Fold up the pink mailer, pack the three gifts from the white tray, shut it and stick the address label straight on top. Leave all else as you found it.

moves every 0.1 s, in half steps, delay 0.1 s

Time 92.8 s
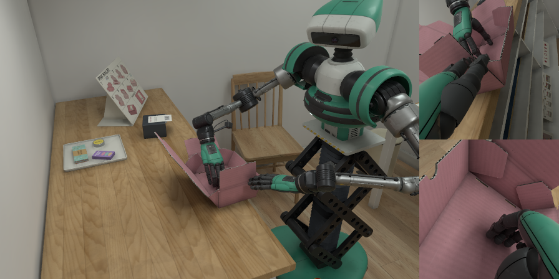C529 R502689515499600499534499406068t515507625i521590625m504589625r488593622l473591608e537647606 L553683471480597516575525439029t555396574i526356596m504347601r482355598l461377585e662643442

Li501498498m500499500
L497502497i501499500m500498499
L505512478502500504500i501498498m501499500
L519526453505500507500i501500500
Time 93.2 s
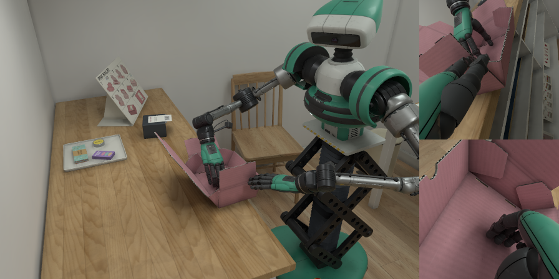C529 R502689515499600499534499406068t515507625i521590625m504589625r488593622l473591608e537647606 L553683471480597516575526440030t555396574i527355595m504346601r482355598l461377585e662644442

L526546441506496508500i500501501
L529558444508492509500i500501501m500501501
L534546437509490505500i500501501
L541518420508492499500i500501501
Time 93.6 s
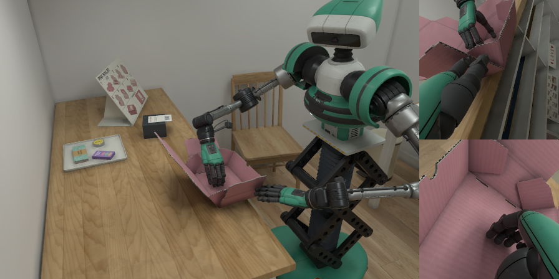C529 R502689515499600499534499406068t515507625i521590625m504589625r488593622l473591608e537647606 L558690461474594520575533443030t555396574i527356596m505346602r482355598l461377585e669647447

L523490417514490493500
L492474425523484491500
L466464438530482489500
L458462444533480489500e456490468
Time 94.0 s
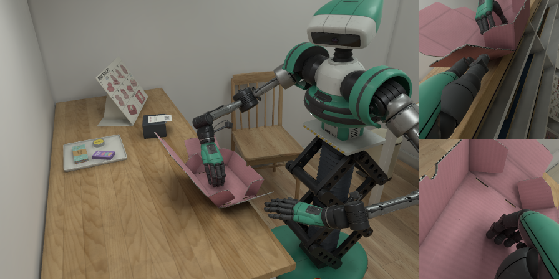C529 R502689515499600499534499406068t515507625i521590625m504589625r488593622l473591608e537647606 L563690446473592528580538453029t555396574i527357596m505347602r482355598l461377585e670648449

L457464448533480489500
L459464450530480489500
L456464450530480489500
L456464453532480490500
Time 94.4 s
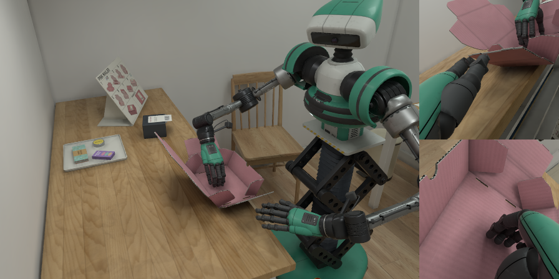C529 R502689515499600499534499406068t515507625i521590625m504589625r488593622l473591608e537647606 L555682436475586545588540473029t555396574i527357597m505347602r482355598l461377585e661647443

L455470457532480490500
L456478466532480490500
L456486478533480489500
L455492488533480489500
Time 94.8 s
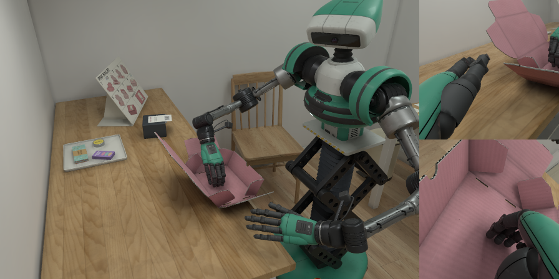C529 R502689515499600499534499406068t515507625i521590625m504589625r488593622l473591608e537647606 L547675428473576560593537495029t555396574i527357597m505347602r482355598l461377585e651647440

L456498497530480489500
L455504501530478489500
L455508507532478490500
L454508508532480490500
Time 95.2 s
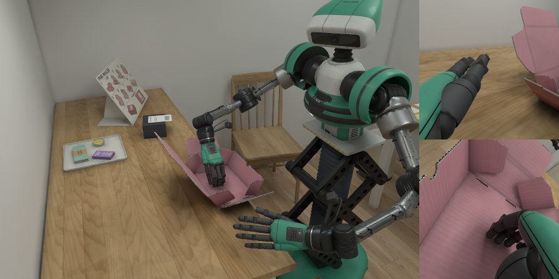C529 R502689515499600499534499406068t515507625i521590625m504589625r488593622l473591608e537647606 L539673427469563571595529516029t555396574i527357597m505347602r482355598l461377585e645649441

L455508510532480490500
L455508510532480490500
L455508510532480490500
L457508508530480489500e486506504
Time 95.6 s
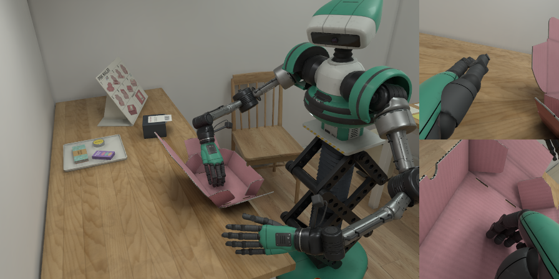C529 R502689515499600499534499406068t515507625i521590625m504589625r488593622l473591608e537647606 L530674429462548579593517534029t555396574i527357597m505347602r482355598l461377585e641652443

L468508507523484491500e493502502
hold
L493502499
hold
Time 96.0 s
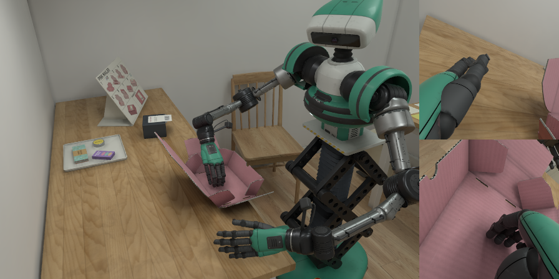C529 R502689515499600499534499406068t515507625i521590625m504589625r488593622l473591608e537647606 L524675431456537582589505545029t555396574i527357597m505347602r482355598l461377585e638653443

hold
Lt501500501i499500501l499499498
Lt515512507i498506507m499503503r500501501
Lt523539525i496518518m499516513r502507507l501500500
Lt509568541i496526521m499532520r503517514l504505506
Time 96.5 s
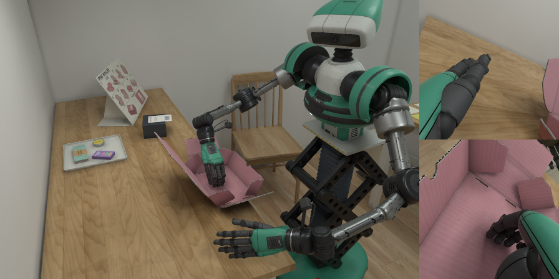C529 R502689515499600499534499406068t515507625i521590625m504589625r488593622l473591608e537647606 L524675430456537582589505545031t559399576i526358599m505348603r482355598l460378586e638653443

Lt470587543i496525517m500535517r504525517l507509509
Lt441579525i498521511m500529509r503523514l510515513
Lt449549507r502516508
Lt473523498r501512505
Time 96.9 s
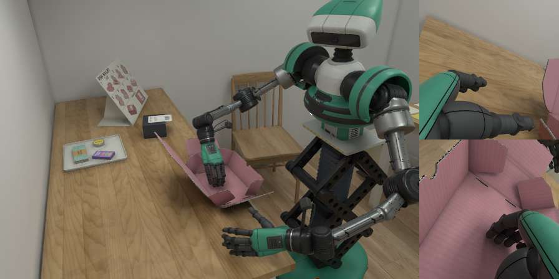C529 R502689515499600499534499406068t515507625i521590625m504589625r488593622l473591608e537647606 L524675430456537582589505545086t544489626i521390622m504387624r486381616l468387596e638653444

Lt490508498r501508503l501503502
L489500504
L466500516
L443500531500502500500l500498499
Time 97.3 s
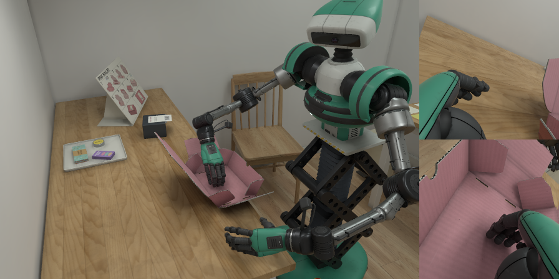C529 R502689515499600499534499406068t515507625i521590625m504589625r488593622l473591608e537647606 L523675431456537582589505545096t516512623i521395625m504393625r488393622l472398603e638653444

L438502542500506500500
L446506552500510500500
L457508561500514500500
L462508564503516497500
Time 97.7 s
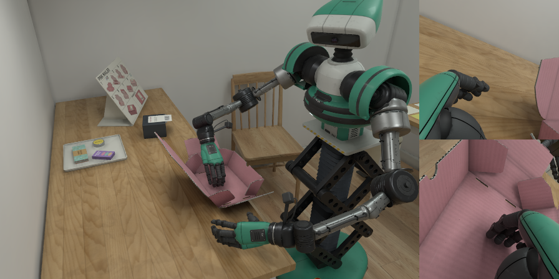C529 R502689515499600499534499406068t515507625i521590625m504589625r488593622l473591608e537647606 L513675438459537584591506542096t515512623i521395625m504393625r488393622l472396602e629654446

L464502564511514491500
L465498560519514487500
L467494558524512484500
L467492558524512484500
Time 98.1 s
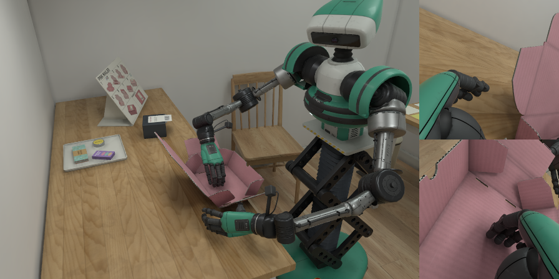C529 R502689515499600499534499406068t515507625i521590625m504589625r488593622l473591608e537647606 L507675451470533590595499532096t515512623i521396625m504393625r488393622l472396602e621655448

L468494560521510484500e464494509
L470496561521510484500
L474502562521508484500
L484504557517506486500
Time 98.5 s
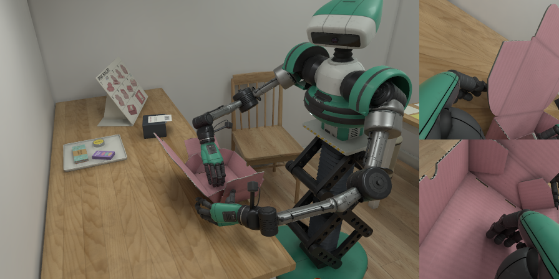C529 R502689515499600499534499406068t515507625i521590625m504589625r488593622l473591608e537647606 L502673464480520596596484523096t515513623i521396625m504393625r488393622l472396602e613654451

L509502542510502488500
L532494527505496488500
L544492519502494488500
L544490519502494488500t501500500i500498499
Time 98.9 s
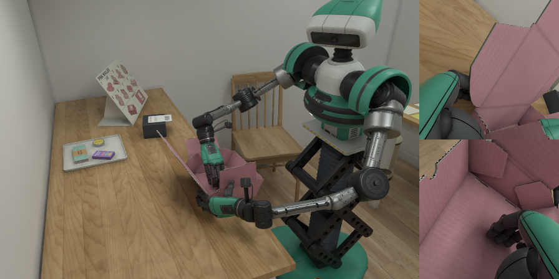C529 R502689515499600499534499406068t515507625i521590625m505589625r488593622l473591608e537647606 L503673473483513598594473520096t515512623i521395625m504393625r488393622l472396602e616656451

L543492520504494485500
L536492525504490485500t501499500e557484472
L519494534503482490500
L503500539501478498500i499496499
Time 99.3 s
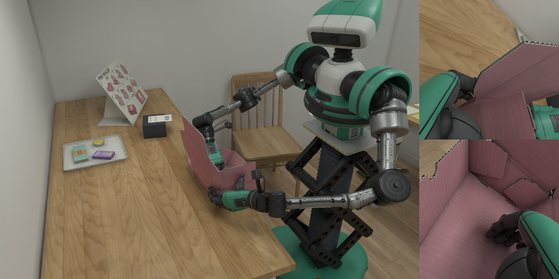C529 R502689515499600499534499406068t515507625i521590625m505589625r488593622l473591608e537647606 L512670477479513597590464524096t515513623i521396625m504393625r488393622l472396602e628654446

L496512539498478509500
L497524531495482519500
L498532522491488526500r499503501
L500536513490494528500t497502499r499503501
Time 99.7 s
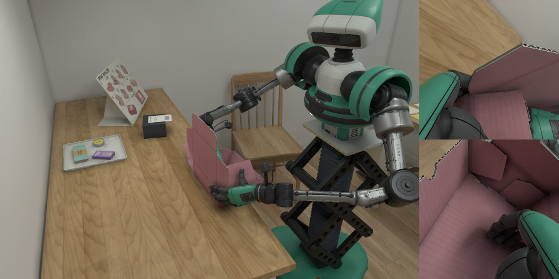C529 R502689515499600499534499406068t515506625i521589626m504588625r488593622l473591608e537647606 L512671482464514592587470539096t518512623i521392623m504393625r488392621l472394601e635655445

L499528507t495503498l499503502
L499518504498500506500t493504498i500502501r500500499
Lt490504498i500503501r500499500l499503502
Lt489503498i500504501
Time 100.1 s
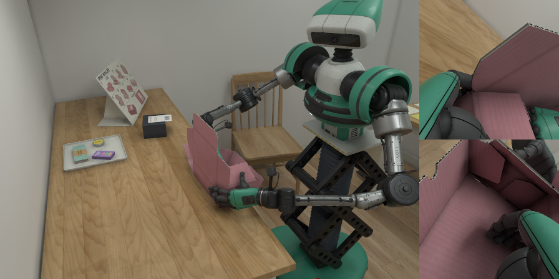C529 R502689515499600499534499406068t515507625i521590625m505589625r488593622l473591608e537647606 L512674483460513591589482542096t523515622i521391623m504393625r487394622l473395602e637660451

Lt489501498i500504501
Lt487499498i500503501
Lt486498499
Lt486499499l498502501
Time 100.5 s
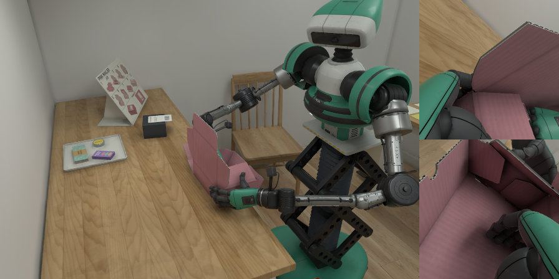C529 R502689515499600499534499406068t515507625i521590625m505589625r488593622l473591608e537647606 L512674483460513591589482542096t520516620i521394624m504393625r487393622l472395602e637660451

Lt485499499
hold
R499526507 Lt485498499i500503501
R499516507 Lt485498499i500504501
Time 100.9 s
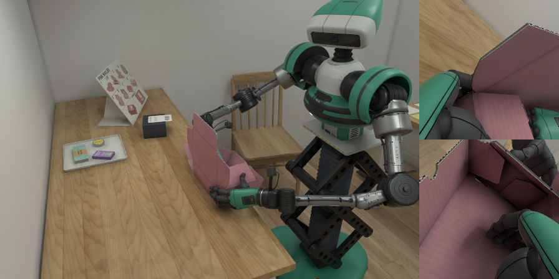C529 R502689515499600499534499406068t515507625i521590625m505589625r488593622l473591608e537647606 L512674482460513591589482542096t518517620i521394624m504393625r487393622l472396602e637660451

R499504507 Lt484498499i500505501
R498490506 Li500505501
R500472506503502500500t500504500i500496500m500498501r500497500l499500500 Lt485497499i500504501l498500500
R504444508498514499500t500515500i500491500m500494500 Lt485496499i500504501
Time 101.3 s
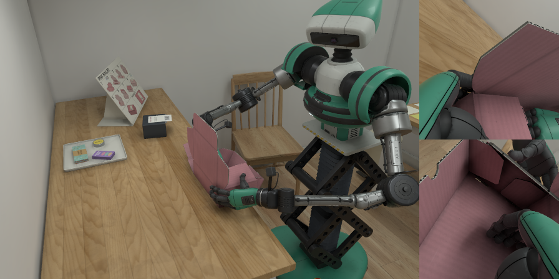C529 R502689516500600500534500406074t515503625i521592625m505591625r488593622l473591608e537647607 L512674483460513591589482542096t516519619i521399625m504393625r487393622l472397603e637660450

R507424516496524499500t501525498i500486500m500489499r500495500l500498501 Li500505501
R509416521493532499500t500498500i500499500m500498500r500498500 Li500505502
R515418520493534499500t500492500i500502500m499500500r500496500l500499500 Li500505502l498498499
R524438515493536499500l500499500
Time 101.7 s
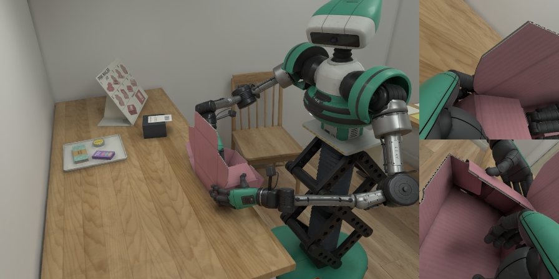C529 R503675519500600497520497402047t516520624i521581626m505583625r488588622l473589609e536645614 L512674483460513591589481542096t514519619i521403626m504393625r487393622l472398603e637660450

R536462510493538499500t500498500i500499500m500499500r500496500l499500499 Ll498497498
R546484505492540501500i500499500r500498500l500500499 Ll500498499
R550494500492540504500t500499500i500501500m501500500r500498500l500498500 Li499503500l501499499
R552500500492540504500t500507500i500497500m500498500 Li499502500
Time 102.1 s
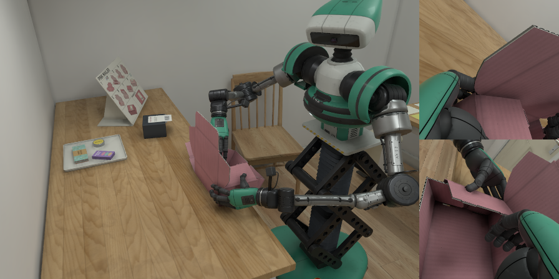C529 R510666521498600492494491401059t515510625i521584626m504584625r488585622l472587609e539646623 L512674483460513591589481542096t514520618i521403627m504393625r487393622l471397603e637660450

R552502500492540504500t500502500i500498500r500498500l500498500 Li499501500
R552502500492540504500t500507500i500496500m500497500 Li500502500l501500500
R552500497492540504500t500511498i500493499m500495499r500498500l500498500 Li500502500
R552500497492540504500t500499500i500499500m500499500l500499500 Lt488495500i500501500
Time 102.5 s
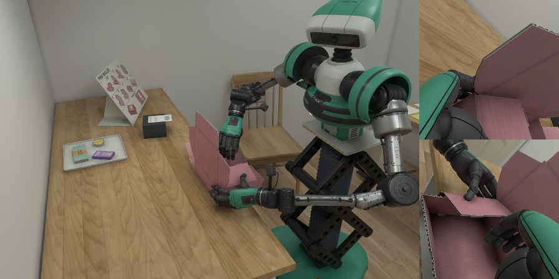C529 R520666521492599487467485407053t515514625i521581626m504582625r488583622l472585609e544650629 L512674483460513591589481542096t514519619i521404626m504393625r487393622l472395602e637660450

R552500497492540504500t500496500i500501500m500499500r500498500l500498500
R551500498492540504500 Ll499500500
R554502498492540504500l500499500 Li499502501
R562508495493540502500 Lt488496501
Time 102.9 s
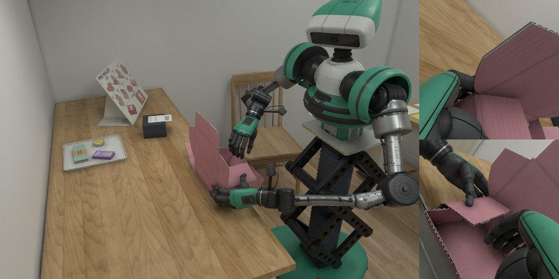C529 R530666520486598484443478421050t515514624i521580625m504580625r488581622l472583609e549656627 L512674483460513591589481542096t514519618i521404626m504393625r487393622l472396602e637660450

R573518488495536503500i500499500
R585534477497522503500e531540450
R584556469e532534459
R558582462500502500500e531526476 Lt489494500
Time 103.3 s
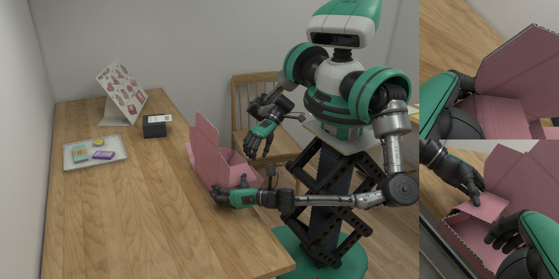C529 R544669518480596483427474437051t515514624i521579625m504580625r488580622l472582609e556665618 L512674483460513591589481542096t514520619i520403627m504393625r487393622l472396602e637660450

R525590461 Li500502500
R493560471 Lt488494500i500501500
R475522479 Lt487494500
R468502486 Lt489495500i500502500
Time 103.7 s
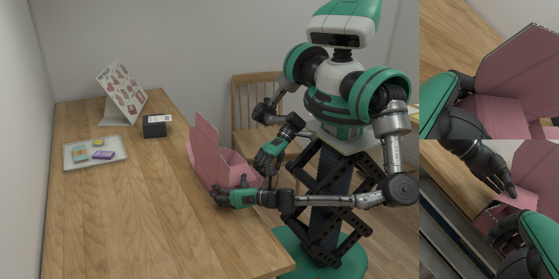C529 R552684511480596483426474438051t515514624i521579625m504580625r488580622l472582609e561669615 L512675483460513591589481542096t513519619i521403626m504393625r487393622l472396602e637660450

R468500486 Lt492496500
R468498486 Lt495496500i500503501
R470498486r499500500 L500510500497500503500t497496501i500504502
R479500490 L500518500495500509500t500496501
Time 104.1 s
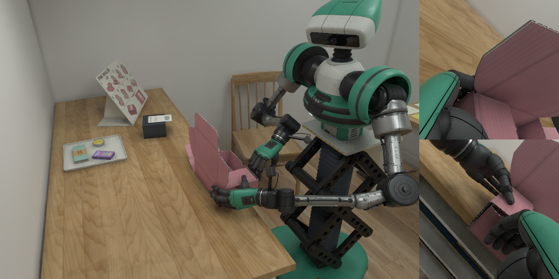C529 R546684508480596483426474438050t515514624i521579625m504579625r488579622l472582609e559668613 L512675483460513591589482542096t510517619i521403626m504393625r487393622l472396602e638660451

Rr499502500 L499526502494500510500i499503500
L500524503495502509500t502496501i499503500
R499496502500498500500r500504500 Lt497494501i498502500
R509472508499490502500m499503501 Lt494493502i497500499
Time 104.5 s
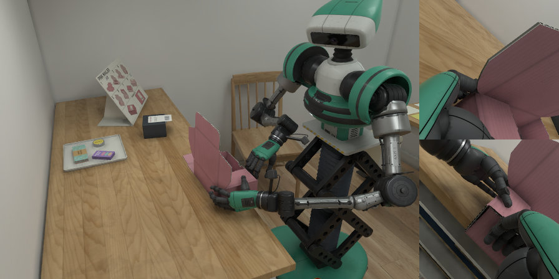C529 R543684507480596483426473438049t515514624i521579625m504577625r487577621l472582609e558668612 L512677483459513590590488542096t518518620i522401626m504393625r487393622l472396602e637663454

R517448514495480503500i500501500m499503501r500505500e481482526 Lt493493502i497499499
R507444514491470505500m500501500 Lt493492502i496497498
R491454508489466507500r500500501 Lt493491502i496496498
R480460502488464508500r500499500 L500516506t493491502i496495498
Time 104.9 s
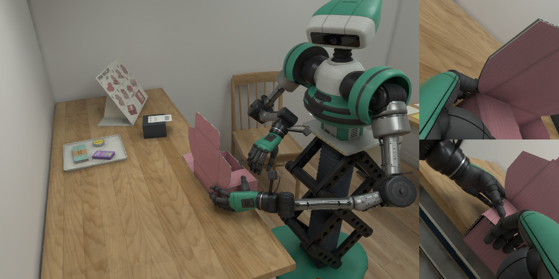C529 R545676509479595477435469431051t515514624i521580625m504580626r487582621l472582609e555665617 L512677483460513591590489542096t520517620i523401626m504393625r487393622l472396602e637664454

R479462500486464507500 Lt493491502i496495498
R477462499486462507500 Lt493491503
R476466498486462507500t500499500l500501500 Lt493490502i496497498
R471472491488462505500 Lt493490503
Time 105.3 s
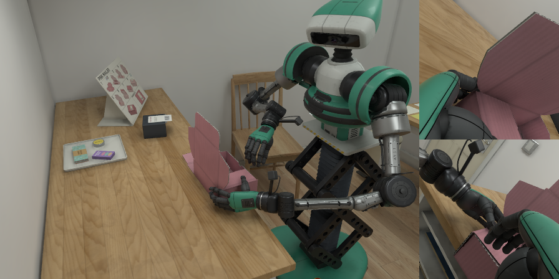C529 R542668508481591464456459420051t515514624i521580625m504580625r487581621l472582609e550657627 L512677483460513591590489541096t521515621i521395624m504393625r487393622l472396602e637664455

R469480481489462504500i500501500m500501500
R465488470490462499500e458442504
R463496464491460498500t500499500i500501500r500501500e451438490
R457500461493460499500 Lt493494501
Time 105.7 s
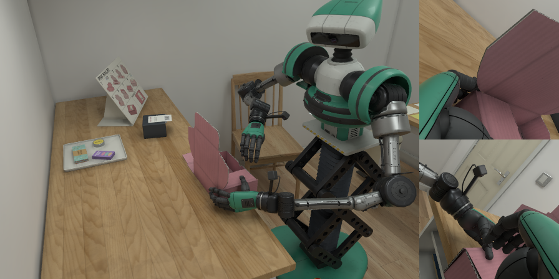C529 R537663504489588453480452415053t515513624i521581625m504581625r487581621l472583609e543647632 L512677483460513591590489541096t522512623i520394624m504393625r487393622l472396602e637664455

R455502460493460499500i500501500l500501500 Lt489494501
R457500461494464498500e464458456 Lt491494501i498499499
R458498462494466498500t500499500m500501500r500501500e481496448 Lt492495501
R461498459493464499500 Lt491495501
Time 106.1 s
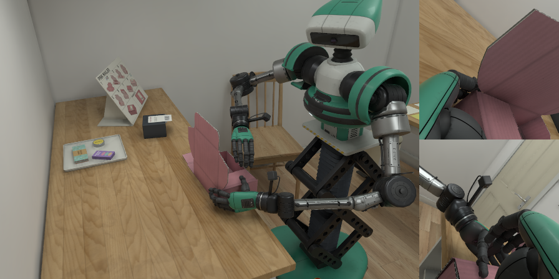C529 R529662496503586449503448414054t515512624i521581625m504581625r487582621l472584609e534635626 L512677483460513591590488541096t522512623i520394624m504393625r487393622l472396602e637664455

R461498457493462499500i500501500l500501500 Li499499500
R461498457493460499500 Li500499500
R461498457493460499500 Lt490496501
R473498470493472499500 Lt490497500
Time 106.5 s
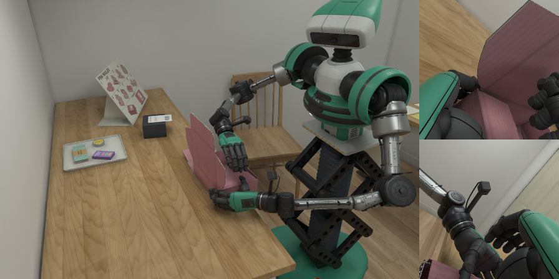C529 R521662488517583448524445420055t515512624i521582625m504582625r487582621l472585609e533641610 L512678483460513591590487542096t522511623i519393623m504393625r487393622l472396602e637664455

R489498485 Li501501500
hold
Lt489497500i501501500
L500508500499500502500
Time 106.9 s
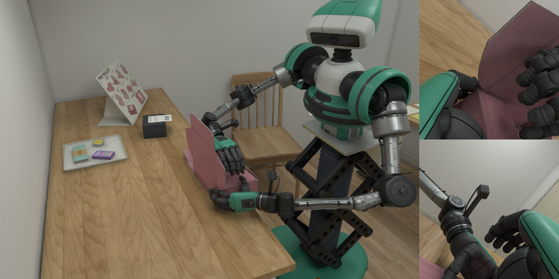C529 R519662484524582448533442425055t515512624i521582625m504582625r487582621l472585609e533641601 L512678483460513591590487542096t522512623i520394624m504393625r487393622l472396602e637664454

hold
hold
hold
Lt490496500
hold
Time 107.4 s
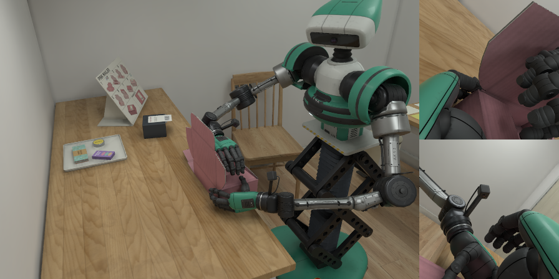C529 R519662484524582448533443425055t515512624i521582625m504582625r487582621l472585609e533641601 L512678483460513591590487542096t521511623i521395624m504393625r487393622l472396602e637664454

hold
Lt491497500i501499500
hold
hold
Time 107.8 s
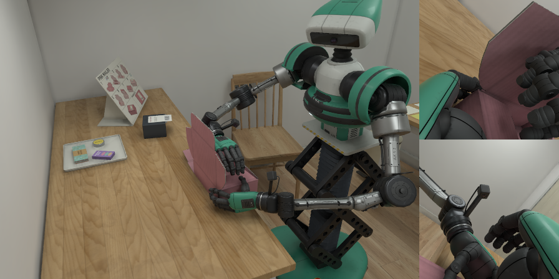C529 R519662484524582448533443425055t515512624i521582625m504582625r487582621l472585609e533641601 L512678483460513591590487542096t522510623i521395624m504393625r487393622l472396602e637664454

hold
Lt490497500
hold
hold
Li499501500
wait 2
